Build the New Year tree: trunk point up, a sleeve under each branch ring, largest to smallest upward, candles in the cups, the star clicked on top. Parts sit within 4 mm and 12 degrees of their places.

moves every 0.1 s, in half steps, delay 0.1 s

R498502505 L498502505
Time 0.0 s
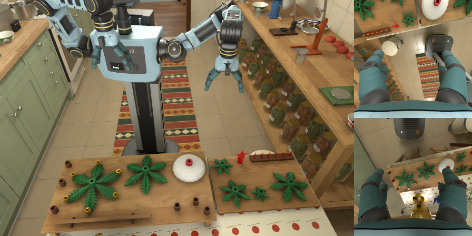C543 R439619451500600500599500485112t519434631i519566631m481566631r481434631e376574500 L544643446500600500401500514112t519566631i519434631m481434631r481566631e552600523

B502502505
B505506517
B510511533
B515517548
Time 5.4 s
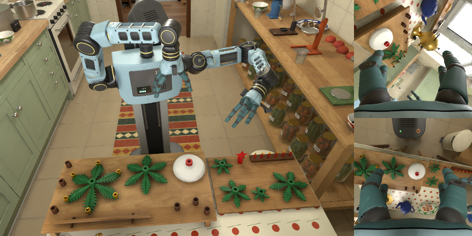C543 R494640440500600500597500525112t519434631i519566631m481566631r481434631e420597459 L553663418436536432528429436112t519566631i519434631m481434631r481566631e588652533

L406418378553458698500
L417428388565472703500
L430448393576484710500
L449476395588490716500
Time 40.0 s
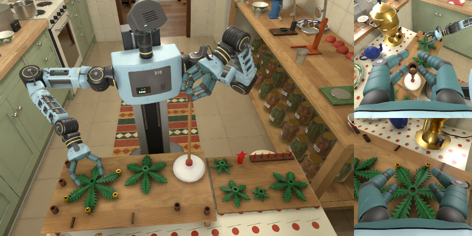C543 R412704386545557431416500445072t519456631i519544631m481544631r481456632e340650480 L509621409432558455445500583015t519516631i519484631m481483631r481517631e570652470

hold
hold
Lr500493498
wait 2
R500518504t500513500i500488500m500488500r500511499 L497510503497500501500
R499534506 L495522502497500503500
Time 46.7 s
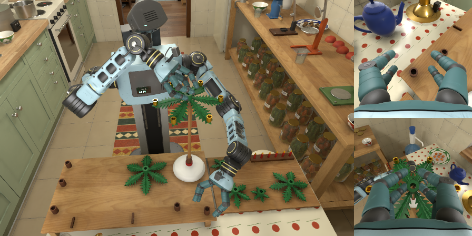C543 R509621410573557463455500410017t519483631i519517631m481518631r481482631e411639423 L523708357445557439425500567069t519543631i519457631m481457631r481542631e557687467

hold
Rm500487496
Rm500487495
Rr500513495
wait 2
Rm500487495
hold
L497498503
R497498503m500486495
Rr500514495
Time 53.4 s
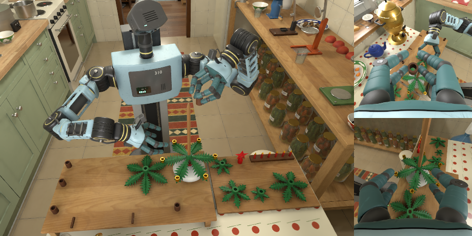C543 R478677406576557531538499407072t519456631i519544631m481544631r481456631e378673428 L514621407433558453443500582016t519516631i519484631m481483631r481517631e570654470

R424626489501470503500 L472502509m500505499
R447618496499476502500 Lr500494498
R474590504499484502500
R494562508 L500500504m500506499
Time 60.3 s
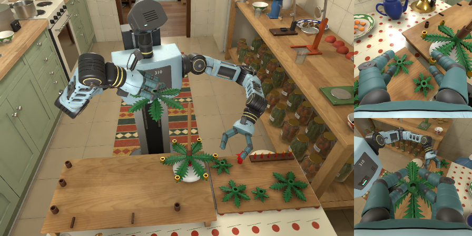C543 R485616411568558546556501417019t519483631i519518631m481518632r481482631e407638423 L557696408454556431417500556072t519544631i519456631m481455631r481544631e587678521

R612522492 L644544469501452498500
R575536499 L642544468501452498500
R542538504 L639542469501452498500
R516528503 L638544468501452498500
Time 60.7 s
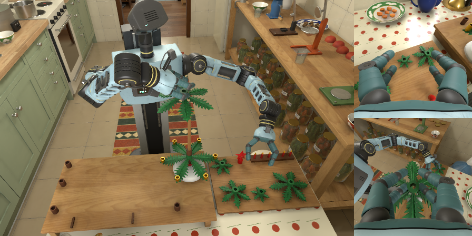C543 R507618409568558546555501417019t519483631i519518631m481518632r481482631e425632427 L584704402475556421405499530072t519544631i519456631m481455631r481544631e587680521

R504514502r500511497 L636544467501454498500
R499504502m500489496 L618548468501460498500
L596552469501468498500
Rr500511497 L559546472501478498500
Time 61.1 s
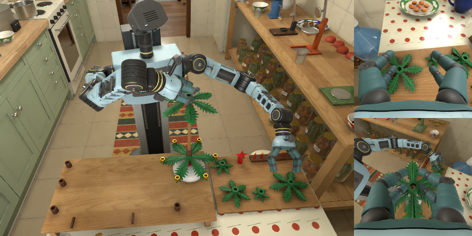C543 R509621409568557545555500416019t519483631i519518631m481518632r481482631e425635426 L608712396496557418400499504072t519544631i519456631m481455631r481544631e584685514

L528536478
Rm500489496 L508522488
L500510496
L498502499499498497500
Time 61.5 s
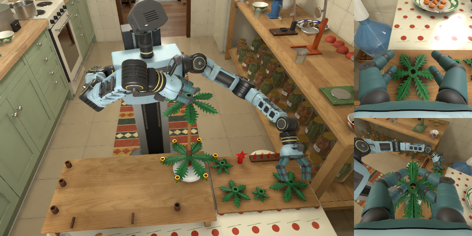C543 R509621409568557545555500416019t519483631i519518631m481518631r481482632e425635426 L617719392504557418400499495072t519544631i519456631m481455631r481544631e582688507

Rr500512496
Rm500488496
hold
Rr500513496
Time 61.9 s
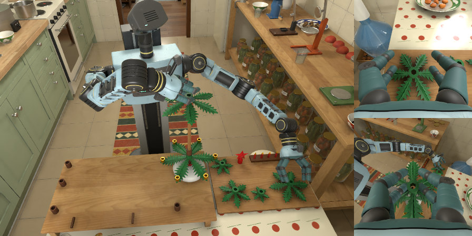C543 R509621409568557545555500416019t519483631i519518631m481518631r481482632e425635426 L617720392505557418400500494072t519544631i519456631m481455631r481544631e582689507

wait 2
Rm500488495
Rr500513495
R494500504e496494500
hold
Rm500487495r500513495
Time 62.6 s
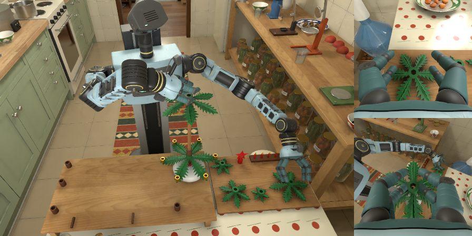C543 R509621409568557545555500416019t519483631i519518631m481518631r481482631e425635426 L617720392505557418400500494072t519544631i519456631m481455631r481544631e582689507

Rr500513495
hold
hold
R499512506503498499500m500486496
R502524510503496497500
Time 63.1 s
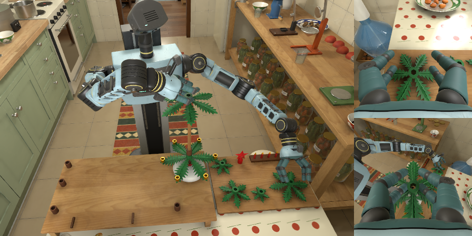C543 R509621410568557545555500416019t519483631i519518631m481518631r481482631e424634426 L617720392505557418400500494072t519544631i519456631m481455631r481544631e582689507

R501536507
R500544504r500514495
R498560504
R498580504m500485495
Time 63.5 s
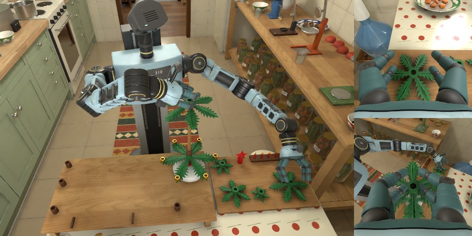C543 R510628410568556547556501417019t519483631i519518631m481518632r481482631e422639424 L617720392505557418400500494072t519544631i519456631m481455631r481544631e582689507

R497604503
R497622501e463578485
R495634502m500485494e461580489
R497636503
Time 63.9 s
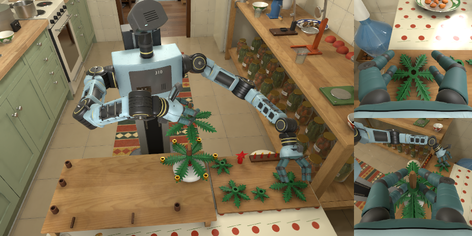C543 R510647411569556547556501417019t519483631i519518631m481518631r481482631e416652421 L617720392505557418400500494072t519544631i519456631m481455631r481544631e582689507

R497636503
R497632503m500485494
R497618503m500484494r500514494
R497596503
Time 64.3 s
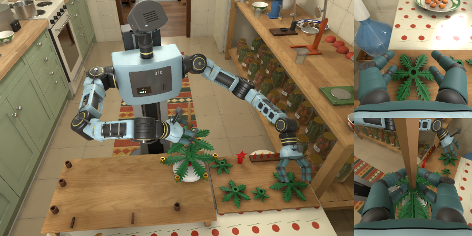C543 R510672411568556547556501417019t519483631i519518631m481518631r481482631e410666420 L617720392505557418400500494072t519544631i519456631m481455631r481544631e582689507

R497568503
R497544501r500515494e496516505
R497522501
hold
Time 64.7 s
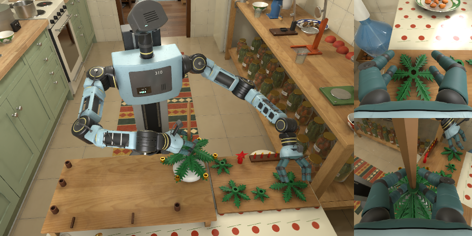C543 R510684411568556547556501417019t519483631i519518631m481518631r481482631e408674422 L617720392505557418400500494072t519544631i519456631m481455631r481544631e582689507

hold
hold
Rt500488500i500512500m500497496r500502497
Rt500476500i500524500m500512498r500487499
Rt500477500i500523500m500518499r500482499
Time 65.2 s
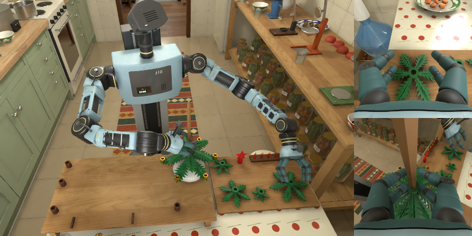C543 R510685411568556547556501417022t519481631i519519631m481518631r481482631e408674422 L617720392505557418400500494072t519544631i519456631m481455631r481544631e582689507

Rm500521500r500479500
Rm500517501r500484501
Rt500498500
hold
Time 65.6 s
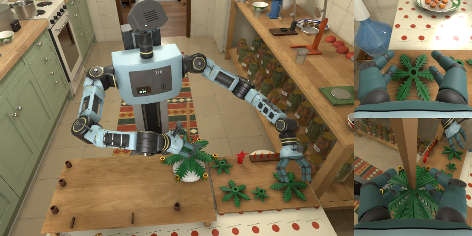C543 R510685411568556547556501417066t519458631i519541631m481537630r481462630e408674422 L617720392505557418400500494072t519544631i519456631m481455631r481544631e582689507

Ri500501500
hold
Rr500499500
R494490499
R488476497
R470468484
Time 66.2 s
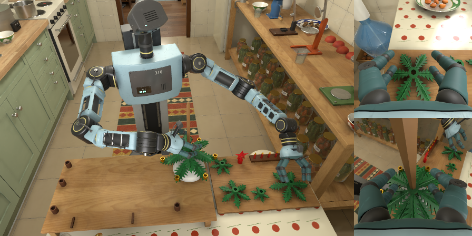C543 R510684411568556547556501417068t519458631i519542631m481542631r481458631e408673422 L617720392505557418400500494072t519544631i519456631m481455631r481544631e582689507

R443472465
R427478453500502500500
R427482453500506500500
R438486463500508500500
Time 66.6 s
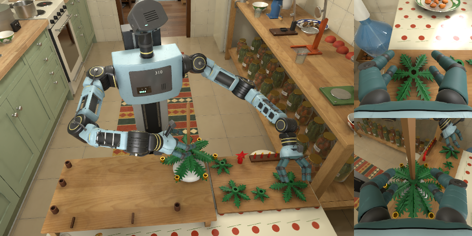C543 R500679404569556546556501417068t519458631i519542631m481542631r481458631e402671421 L617720392505557418400500494072t519544631i519456631m481455631r481544631e582689507

R453490472500508500500
R456492476500508500500
R452492471500510500500e468490503
R439490461500514500500
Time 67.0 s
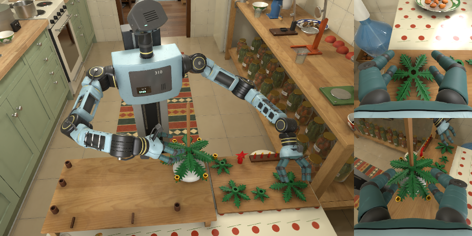C543 R493677399571556543552501414068t519458631i519542631m481542631r481458631e398671422 L617720392505557418400500494072t519544631i519456631m481455631r481544631e582689507

R425486448500518500500
R426486446499518502500
R440490453499516502500
R462494463499512502500
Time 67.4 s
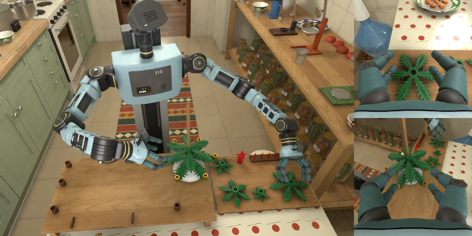C543 R481675390575556536543501410068t519458631i519542631m481542631r481458631e390669423 L617720392505557418400500494072t519544631i519456631m481455631r481544631e582689507

R478498466500510500500
R493498466500510500500
R506500463500510500500
R516500465500510500500
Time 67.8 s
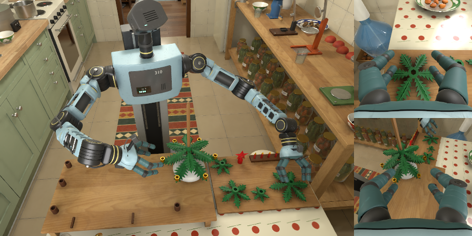C543 R476675383577556531536501407068t519458631i519542631m481542631r481458631e389668423 L617720392505557418400500494072t519544631i519456631m481455631r481544631e582689507

R520504472498510499500
R528516473497512501500
R536538468497516501500
R545562463500522500500
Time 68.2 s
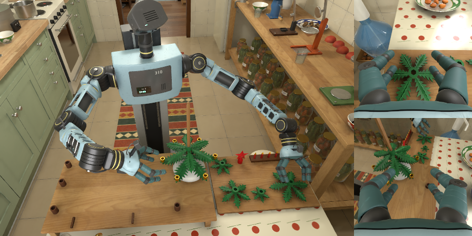C543 R480676377578557526531501405068t519458631i519542631m481542631r481458631e393667422 L617720392505557418400500494072t519544631i519456631m481455631r481544631e582689507

R551584461500524500500
R546586466499524502500e528526502
R534572474497520501500e522520499
R524554482498514499500
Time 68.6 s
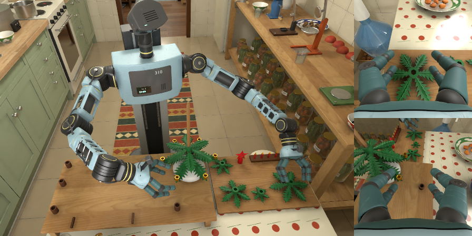C543 R489689370581557516518501402068t519458631i519542631m481542631r481458631e399672422 L617720392505557418400500494072t519544631i519456631m481455631r481544631e582689507

R517540488498510499500
R518542490498510499500
R525554489500510500500
R526558492500510500500
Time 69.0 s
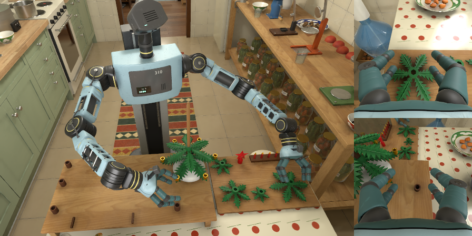C543 R493698366582557509511500401068t519458631i519542631m481542631r481458631e402675422 L617720392505557418400500494072t519544631i519456631m481455631r481544631e582689507

R524550496
R516534499
R508516501
R501506503
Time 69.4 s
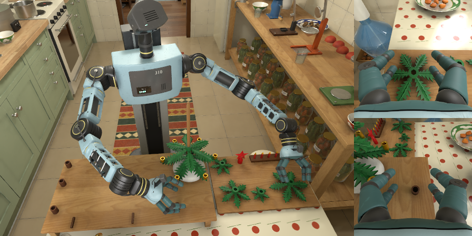C543 R498707365582557506507501400068t519458631i519542631m481542631r481458631e406678423 L617720392505557418400500494072t519544631i519456631m481455631r481544631e582689507

hold
hold
hold
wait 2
R495520498t500512500i500488500m500487500r500512500
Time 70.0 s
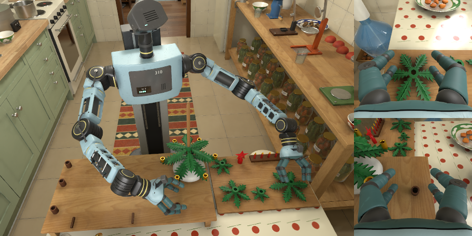C543 R498708365582557506506501400068t519458631i519542631m481542631r481458631e406678423 L617720392505557418400500494072t519544631i519456631m481455631r481544631e582689507

R493538492
R493544492t500512500i500488500m500488500r500512500
R495534496t500512500i500488500m500488500r500512500
R496520500t500512500i500488500m500488500r500512500
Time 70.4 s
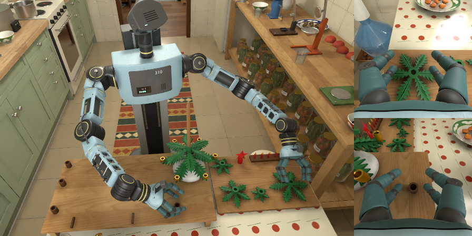C543 R498714363582557506507501400045t519470631i519531631m481530631r481469631e408680424 L617720392505557418400500494072t519544631i519456631m481455631r481544631e582689507

Rt500512500i500487500m500488500r500512500
Rt500506500i500494500m500495500r500506500
Rt500504500i500494500m500495500r500506500
Rt500503499i500495499m500496499r500505499
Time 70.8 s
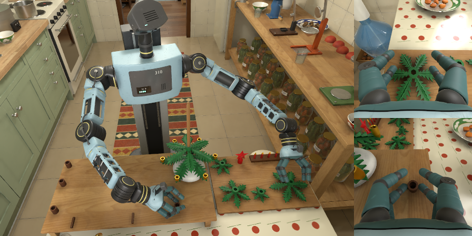C543 R498716363582557506506501400021t519482631i519519631m481519631r481480631e409681424 L617720392505557418400500494072t519544631i519456631m481455631r481544631e582689507

R499496502t500510497i500485495m500486496r500514495
R499480502t500515494i500478490m500478491r500523490
R497456501t500498501i500502501m500498500r500502500
R495422502
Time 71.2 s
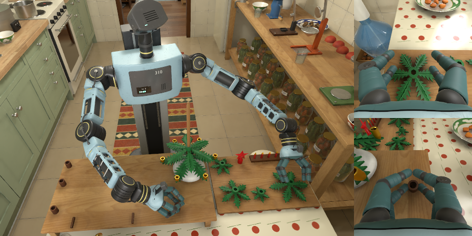C543 R498714363582557506506501400000t519493628i519505627m481517631r481484631e409681424 L617720392505557418400500494072t519544631i519456631m481455631r481544631e582689507

R497392503t500492503e485454489
R495366502e490438484
R495348502m500497500r500503500e495428487
R493340501i500501500
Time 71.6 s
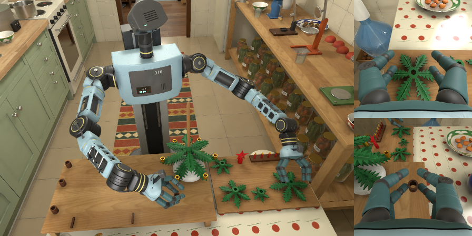C543 R497691363582557505506500400015t519484631i519516631m481518631r481482632e406670421 L617720392505557418400500494072t519544631i519456631m481455631r481544631e582689507

R492336503500500500500m500496500r500504499
R492336503m500496499
R492336503r500505499
R495338511m500495499r500505499
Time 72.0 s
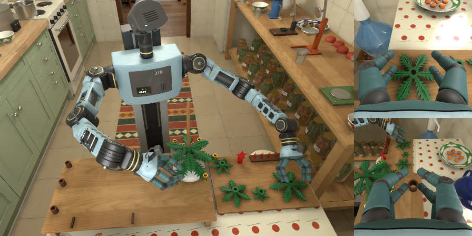C543 R496662363582558505506501400016t519484631i519516631m481518632r481482632e410656420 L617720392505557418400500494072t519544631i519456631m481455631r481544631e582689507

R498338523m500495498r500505498
R503346546e527410519
R508356570r500505498
R512380598m500494498
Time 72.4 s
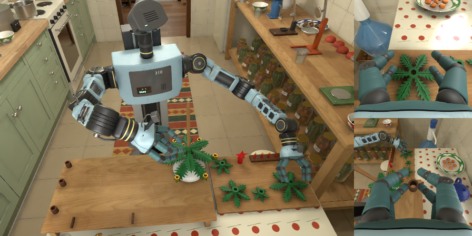C543 R497637368582558505506501400016t519484631i519516631m481518632r481483632e415643422 L617720392505557418400500494072t519544631i519456631m481455631r481544631e582689507

R517404622r500506498
R523432642m500494498
R526454650e458496501
R530478641m500493498e466498502
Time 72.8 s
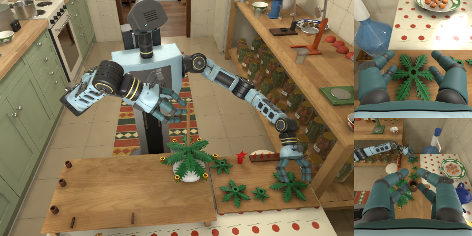C543 R501621389582558504505500400016t519484631i519516631m481517632r481483631e409637423 L617720392505557418400500494072t519544631i519456631m481455631r481544631e582689507

R533494621r500506498
R533506583m500493497
R529514548r500507498
R517514521m500492497
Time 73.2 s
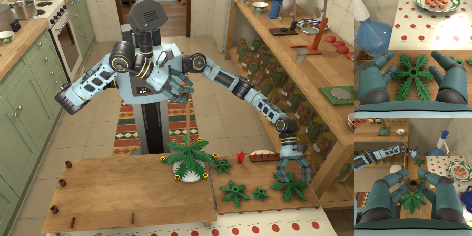C543 R507620409582558505506500400016t519484631i519516631m481517631r481483631e405636423 L617720392505557418400500494072t519544631i519456631m481455631r481544631e582689507

R507508508
Rr500507497
Rr500508497
hold
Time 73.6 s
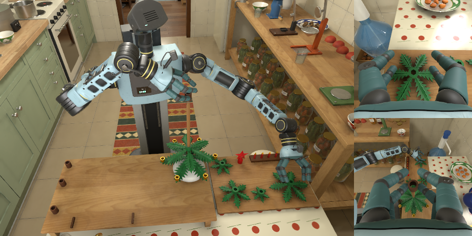C543 R509621410582558505506500400016t519484631i519516631m481517631r481483631e406637423 L617720392505557418400500494072t519544631i519456631m481455631r481544631e582689507

hold
Rm500492497
Rm500491497
Rr500508497
Rr500509497
hold
R497502503 L497500503t500495500i500506500m500506500r500494500
R496512505498500499500 L496516505t500488500i500512500m500512500r500487500
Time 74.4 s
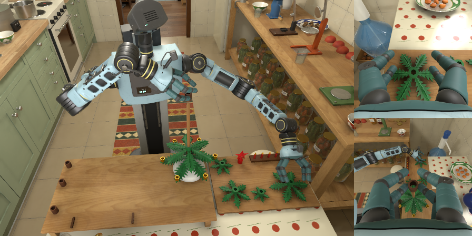C543 R509621410582557505506500400016t519484631i519516631m481517631r481483631e406637423 L617720392505557418400500494072t519544631i519456631m481455631r481544631e582689507

R496522505499500497500m500490497 L494532508500502500500m500512500
R496532505499500497500 L495536506t500488500i500512500m500512500r500488500
R497540503r500510497 L496528505t500488500i500512500m500512500r500488500
R503556499 L498516504t500488500i500512500m500512500r500488500
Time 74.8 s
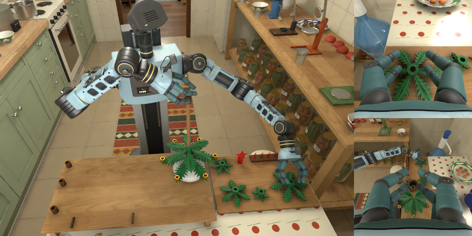C543 R509625411582556505506500400016t519484631i519516631m481517631r481483631e404639422 L616725392504557418400500495046t519530631i519468631m481468631r481531631e581690507

R505572498 Lt500489500i500513500m500512500r500488500
R505594498e477548494 Lt500494500i500506500m500506500r500495500
R503610499m500489497 L497498501t500496500i500506500m500505500r500495500
R500622500 Lt500496499i500505499m500505499r500495499
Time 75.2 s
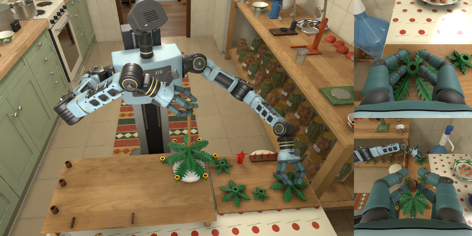C543 R510639410582556505506500400016t519484631i519516631m481517631r481483631e401646421 L616727393504557418400500495022t519518631i519480631m481480631r481520631e580691507

R497626501r500511497 Lt500492497i500512496m500512496r500488496
R497628501 L497488501t500501500i500501500m500503500r500498500
R497624503 L497476503t500502501r500498500
R497608503e480546506 L497460503
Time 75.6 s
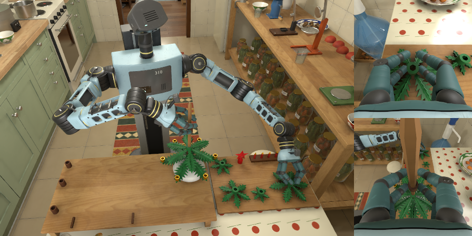C543 R510662410583556505506500400016t519484631i519516631m481517632r481483632e395658421 L616726392504557418400500495012t519515630i519487630m481481631r481519631e581691507

R497584503m500489496 L498452504m500503500r500497500
R497560501 L499454502m500504499
R497540503r500512496 L497464501r500496500
R497520501 L497478501m500505498r500496499
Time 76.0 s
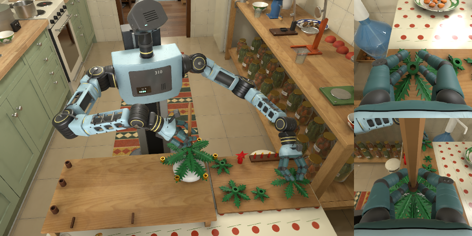C543 R510677410582556505506500400016t519484631i519516631m481517632r481483632e392665422 L616719393504557418400500495017t519517631i519483631m481481632r481519632e582688508

L497488501r500495499
hold
Rm500488495r500512495 Lr500495498
Lr500494498
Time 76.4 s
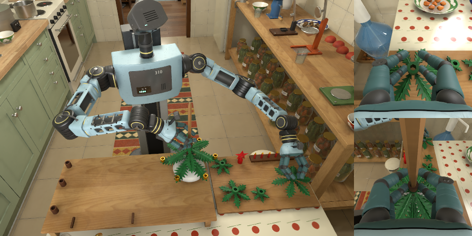C543 R510679410582556505506500400016t519484631i519516631m481517632r481483632e392667422 L616717393504557418400500495017t519517631i519483631m481481631r481519632e582688508

Lm500505499
Lm500506498r500494498
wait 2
Lm500507498r500494498
Rm500488495
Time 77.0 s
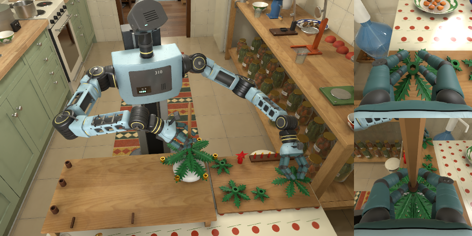C543 R510679410582557505506500400016t519484631i519516631m481517631r481483631e392667422 L616717393504557418400500495017t519517631i519483631m481481631r481519632e582688508

Rr500513495 Lr500493497
R498500499 Lm500507498
hold
Rm500487495 Lm500508498r500493498
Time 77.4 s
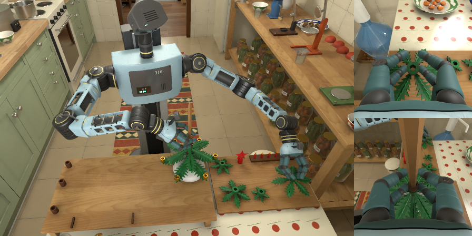C543 R510679410582557505506500400016t519484631i519516631m481517631r481483631e392667422 L616717393504557418400500495017t519517631i519483631m481481631r481518631e582688508

Lr500492498
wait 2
Lm500509497
hold
Lr500491497
hold
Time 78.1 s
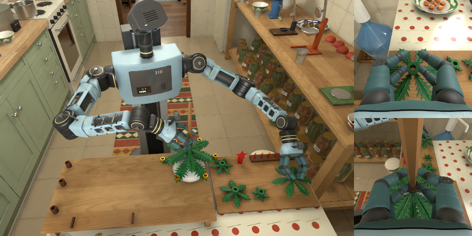C543 R510679410582557505506500400016t519484631i519516631m481517631r481484631e392667422 L616717393504557418400500495017t519517631i519483631m481482631r481518631e582688508

Rm500486496 Lm500509497
hold
Rr500514495 Lm500510497r500490497
Rt500494500i500506500m500492496r500508496 L497494503
Rt500482500i500518500m500506498r500494498 L488484503500504500500
